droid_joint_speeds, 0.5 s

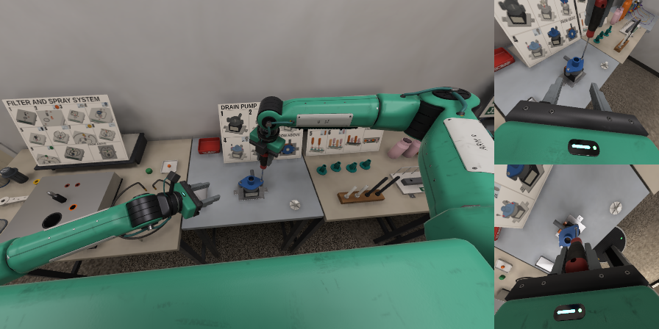R joints 86 34 -98 107 -97 81 116, 537 -110 1103, 1 0 -100, -66 -75 -1, 33. L joints 31 58 -68 133 -155 30 29, 438 90 1074, 48 -72 -50, -83 -56 1, 55. Torso joints 840. Base. Head -5 53. Camera 130 -6 1623, 60 -6 -80, -9 -100 0

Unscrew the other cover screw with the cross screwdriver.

[-0.02, 0.00, -0.01, 0.00, -0.02, -0.02, 0.02, 1.00, 0.00, 0.00, 0.00, 0.00, 0.00, 0.00, 0.00, 0.50, 0.000, 0.000, 0.000, 0.000, 0.00, 0.00]
